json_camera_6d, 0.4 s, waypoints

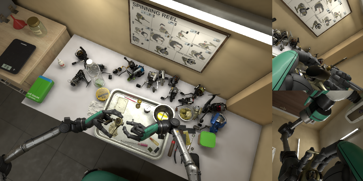R -41 166 817, -90 -41 15, -40 62 -68, 20, tips 15 29 125, 23 64 125, 6 64 125, -10 40 66, -22 39 60. L -96 158 805, 90 41 -16, -44 81 -39, 84, tips 15 6 125, 24 -91 126, 6 -97 126, -10 -43 56, -22 -42 51. Base. Camera 1039, 0 -36 -93
{"right": {"position": [-0.041, 0.166, 0.817], "rotation": [-0.184, 0.672, 0.717, -0.398, 0.616, -0.680], "gripper": 0.020, "thumb": [0.015, 0.029, 0.125], "index": [0.023, 0.064, 0.125], "middle": [0.006, 0.064, 0.125], "ring": [-0.010, 0.040, 0.066], "little": [-0.022, 0.039, 0.060]}, "left": {"position": [-0.096, 0.158, 0.805], "rotation": [0.028, -0.417, -0.908, -0.443, 0.809, -0.386], "gripper": 0.084, "thumb": [0.015, 0.006, 0.125], "index": [0.024, -0.091, 0.126], "middle": [0.006, -0.097, 0.126], "ring": [-0.010, -0.043, 0.056], "little": [-0.022, -0.042, 0.051]}, "base": [0.000, 0.000, 0.000]}

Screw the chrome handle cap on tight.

{"right": {"position": [-0.050, 0.161, 0.818], "rotation": [-0.038, 0.429, 0.903, -0.440, 0.804, -0.400], "gripper": 0.013, "thumb": [0.015, 0.035, 0.125], "index": [0.023, 0.059, 0.125], "middle": [0.006, 0.059, 0.125], "ring": [-0.010, 0.040, 0.066], "little": [-0.021, 0.039, 0.059]}, "left": {"position": [-0.096, 0.158, 0.805], "rotation": [0.028, -0.417, -0.909, -0.443, 0.810, -0.385], "gripper": 0.070, "thumb": [0.017, -0.027, 0.127], "index": [0.023, -0.074, 0.126], "middle": [0.006, -0.081, 0.125], "ring": [-0.011, -0.042, 0.056], "little": [-0.022, -0.042, 0.051]}, "base": [0.000, 0.000, 0.000]}
